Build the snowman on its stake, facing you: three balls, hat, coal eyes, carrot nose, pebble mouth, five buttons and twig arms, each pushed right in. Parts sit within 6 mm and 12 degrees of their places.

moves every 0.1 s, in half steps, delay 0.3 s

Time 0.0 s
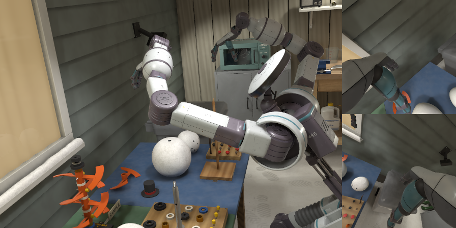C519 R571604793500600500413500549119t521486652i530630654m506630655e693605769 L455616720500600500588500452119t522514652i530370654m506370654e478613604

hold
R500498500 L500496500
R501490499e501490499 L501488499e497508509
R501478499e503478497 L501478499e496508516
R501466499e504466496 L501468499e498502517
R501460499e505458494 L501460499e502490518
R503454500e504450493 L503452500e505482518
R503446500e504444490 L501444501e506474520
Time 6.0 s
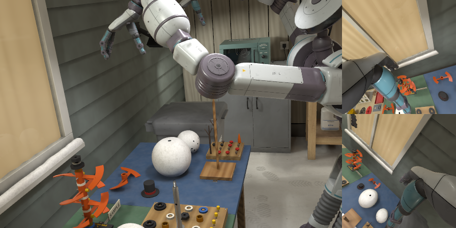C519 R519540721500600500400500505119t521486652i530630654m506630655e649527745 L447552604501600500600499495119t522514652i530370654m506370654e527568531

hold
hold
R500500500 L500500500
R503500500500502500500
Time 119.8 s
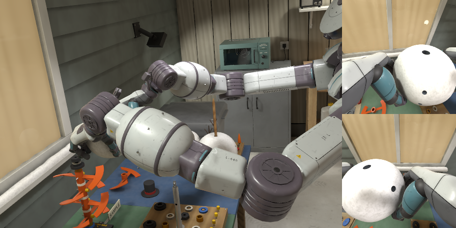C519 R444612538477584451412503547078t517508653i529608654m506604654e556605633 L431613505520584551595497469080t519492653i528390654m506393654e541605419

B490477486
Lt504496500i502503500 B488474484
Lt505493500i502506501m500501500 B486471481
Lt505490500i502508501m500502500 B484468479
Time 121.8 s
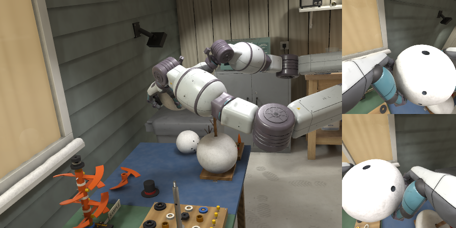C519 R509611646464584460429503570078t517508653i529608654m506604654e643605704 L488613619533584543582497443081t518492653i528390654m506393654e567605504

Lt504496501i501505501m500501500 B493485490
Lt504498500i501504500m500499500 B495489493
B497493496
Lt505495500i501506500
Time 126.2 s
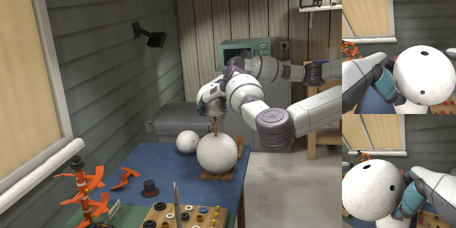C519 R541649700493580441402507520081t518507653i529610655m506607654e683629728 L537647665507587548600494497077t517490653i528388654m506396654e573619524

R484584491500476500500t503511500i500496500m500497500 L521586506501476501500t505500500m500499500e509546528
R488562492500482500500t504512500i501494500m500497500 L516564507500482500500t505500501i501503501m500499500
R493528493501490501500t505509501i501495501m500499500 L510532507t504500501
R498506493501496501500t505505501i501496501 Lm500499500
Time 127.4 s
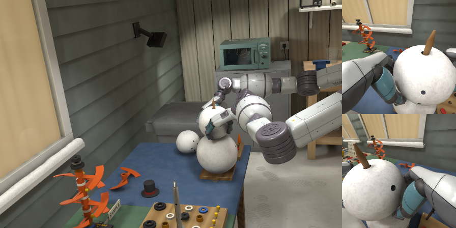C519 R537674700508580441400507497080t516509653i528611654m506606654e671634715 L542673665495587548598494521075t517488653i528390654m506397654e575631529

Rt506508500i501494501m500498500 Lt504502500i502502500m500498500
R500492494500498500500t506509500 L499494501
R500500494t505506501 L500500503t504501500
R500506494t505503501i501496500 L500508503501500501500
R500508494t505501501i501497500m500501500 L500510503i501501500
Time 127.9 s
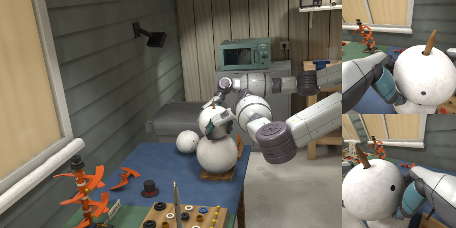C519 R537674699508580441400506496079t516510653i528611654m506606654e671634715 L542673665495588548598494521079t518491653i529390654m506395654e575631529

Rt505500500i501499500
Lt502500500
Rt504500500m500501500
Rt504500500i501500500
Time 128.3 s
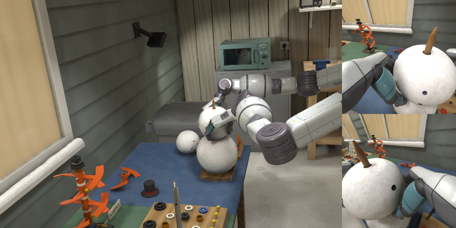C519 R537675699508580441400507495077t518510653i529610655m506605654e670634714 L541674665495587548598494521081t519493653i529389654m506394654e576632529

Rt504499500m500501500
R500496497500498500500 L501498501500498500500
hold
L501498501500498500500
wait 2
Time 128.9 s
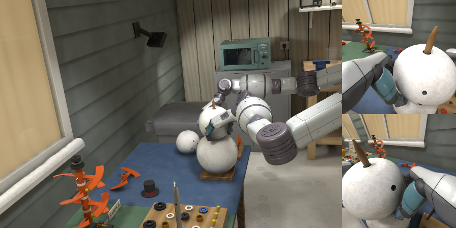C519 R537675699509580441400507495080t518508653i529611655m506607654e670634714 L541674665494587548597494522082t519494653i530389654m506394654e576632530

R497494497500498500500 L501498501500498500500
R497494497500496500500 L501498501500496500500
hold
L501498501
hold
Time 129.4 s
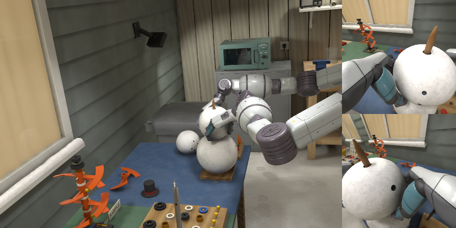C519 R537675699509580441400507493081t518508653i529611655m506607654e669634713 L542674665494587548597494523082t519494653i530389654m506394654e576632530

Rt503502500
hold
R499498499t503504501i500498500m500499500 L500500500t502497500i500503500
R499504499 L500506500t502496501
R499510499t503505501i500497500m500498500 L500512497t502495501i500504501m500502500
R497512503 L500514494
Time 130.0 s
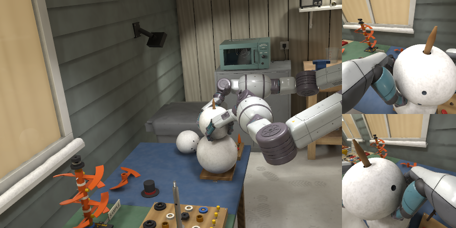C519 R537675699510580441401507493080t518508653i529611655m506607654e668633713 L542674665493587548597494524082t519494653i530389654m506394654e576632530

R497510511t502502500m500499500 L500512489
R496506518t501499500m500501500 L502506483t501500500m500499500
R498502523t500494500i501502500m500504500 L504498479t501505500i500497500m500494501
R496494524t500490500i501505500m500508500 L505490477t500508499i500494499m500491500
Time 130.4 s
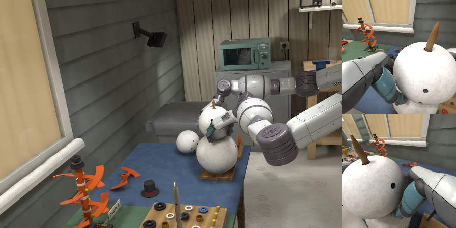C519 R537678699510580441401507493074t521512654i529608655m506605654e667634712 L542677665493587548597494524075t521489654i530393655m506396654e576633529

R498492520 L504488482t500507500
hold
hold
hold
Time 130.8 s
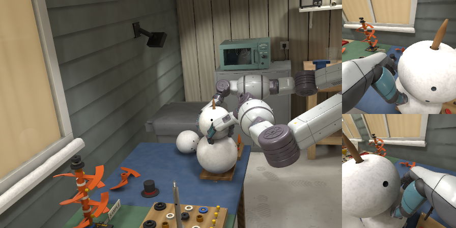C519 R536677704510580441400507493085t521506654i530611655m506610654e665631711 L543676660493587548597495524085t521494653i530389655m506389655e577632525

hold
R507480504503510503500 L491484497504510501500e498482482
R517460508507520504500 L482468496507520504500
R527440512509528505500e584514577 L473448494509526505500
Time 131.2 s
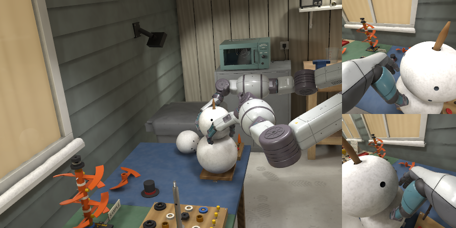C519 R536678704510580441400507493090t521502654i530613655m506613654e665631711 L543676660493587548597494524090t521497654i530387654m506387654e577632525

R529426510509528505500 L476434494509528505500
R521414509504520504500 L480416492507522504500
R509404505501510501500 L488406492504512501500
R499396504 L494398495e490458493
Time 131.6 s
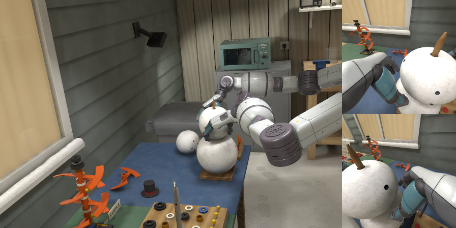C519 R539669706500583444400504507090t521502654i530613655m506613654e680633724 L539669660498585552599496510090t521497654i530387654m506387654e577626518

R497394506 L497398494e489456497
R500398506500500500500 L498396496e489458503
R502394504 L503394497e487462507
R502394504e490442510 L501394496e489462509
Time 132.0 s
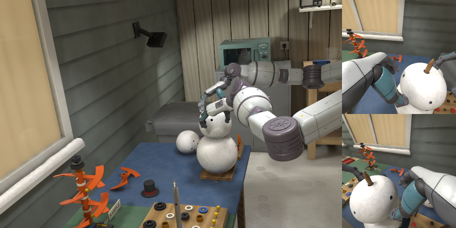C519 R541650707495584446401503514090t521502654i530613655m506613654e681626729 L537650658501584555600497503090t521497654i530387654m506387654e575618515

R500400503e487444507 L501402496e489466512
R499410504e489448503 L498412496e492468512
R499432504e490462502 L500434497
R500464503e494480500 L499464499
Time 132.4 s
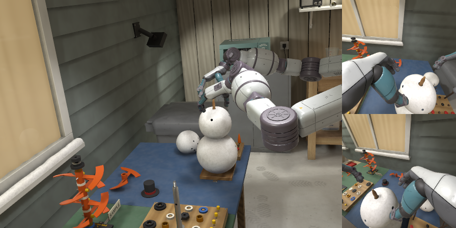C519 R541629708495584446401503514090t521502654i530613655m506613654e679614731 L537629657501584555600497503090t521497654i530387654m506387654e573610516

Re497492500 L499484501
hold
L500500500
hold
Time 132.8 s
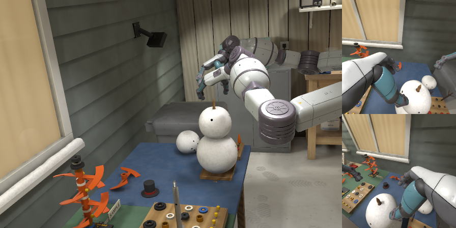C519 R541617709495584446401503514090t521502654i530613655m506613654e678609731 L537617657501584555600497502090t521497654i530387654m506387654e572607518

B503501499
B511502496
B523505491
B537507487
